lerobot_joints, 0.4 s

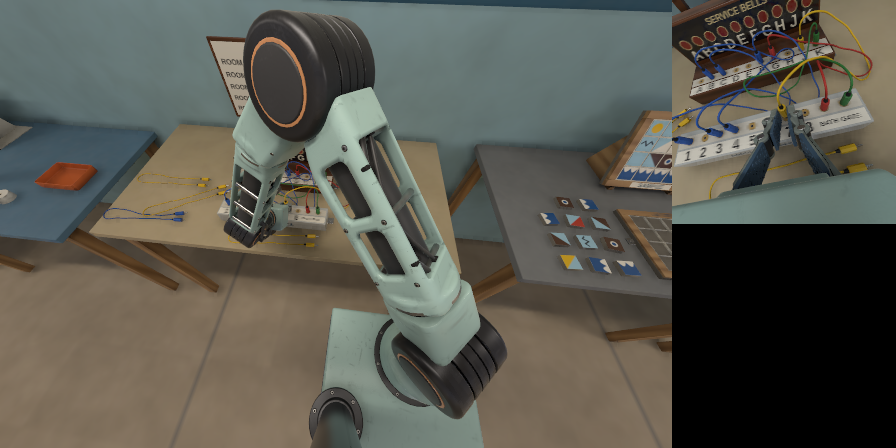R joints -45 42 21 120 78 -52 150, 423 372 89, 73 2 -68, 1 -100 -2, 13. Torso joints 404. Base. Camera -11 144 687, 54 7 -84, 13 -99 0
{"j1.pos": -44.6, "j2.pos": 41.7, "j3.pos": 21.2, "j4.pos": 119.6, "j5.pos": 77.6, "j6.pos": -52.3, "j7.pos": 149.7, "grip.pos": 9, "t1.pos": 403.8, "forward.pos": 0.0, "left.pos": 0.0, "turn_left.pos": 0.0}

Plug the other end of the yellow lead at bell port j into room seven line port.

{"j1.pos": -44.6, "j2.pos": 42.8, "j3.pos": 20.8, "j4.pos": 119.2, "j5.pos": 76.6, "j6.pos": -52.3, "j7.pos": 150.6, "grip.pos": 0, "t1.pos": 403.9, "forward.pos": 0.0, "left.pos": -0.1, "turn_left.pos": 0.0}
